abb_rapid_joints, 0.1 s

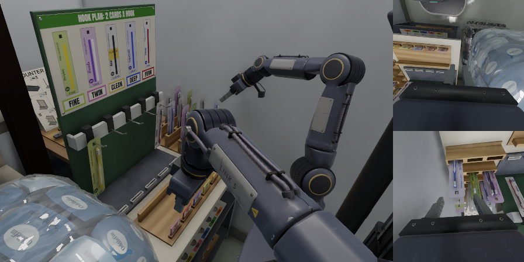R joints -27 6 -60 91 16 43 -46, 494 -457 267, 64 0 -77, -1 100 -1, 72. L joints -49 -13 -16 111 -27 82 35, 314 190 283, 21 0 -98, 0 100 0, 17. Torso joints 388. Base. Camera 124 518 721, 39 -75 -54, -86 -50 8
T_ROB_R: MoveAbsJ [-26.9,5.9,-60.1,91.3,15.8,43.0,-46.4], vmax, fine, tool0;
T_ROB_R: g_MoveTo 72.4;
T_ROB_L: MoveAbsJ [-48.5,-12.9,-15.8,111.4,-27.0,82.5,35.1], vmax, fine, tool0;
T_ROB_L: g_MoveTo 16.9;
Set_torso [387.5];
Set_base [0.0,0.0,0.0];

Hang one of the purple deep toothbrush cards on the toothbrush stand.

T_ROB_R: MoveAbsJ [-23.2,9.4,-59.1,91.3,22.3,41.7,-51.5], vmax, fine, tool0;
